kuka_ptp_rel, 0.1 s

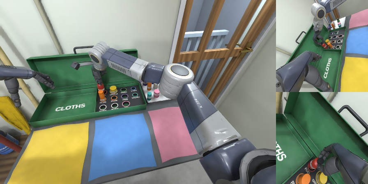R joints -6 95 -85 41 71 -64 31, 671 91 103, 0 0 -100, 94 34 0, 16, tips 16 32 124, 24 63 125, 7 62 125, -10 43 56, -22 42 51. L joints 55 81 -42 83 88 -102 -21, 502 297 202, -1 0 -100, -71 71 0, 96, tips 15 12 123, 21 -106 124, 4 -106 125, -13 -107 122, -28 -104 102. Torso joints 511. Base. Head -12 42. Camera 116 -15 499, 72 -15 -67, -21 -98 0

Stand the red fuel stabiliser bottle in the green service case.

R: PTP_REL {A1 0.32, A2 0.05, A3 0.08, A4 0.35, A5 0.01, A6 -0.10, A7 0.01}
R: GRIP(1.0)
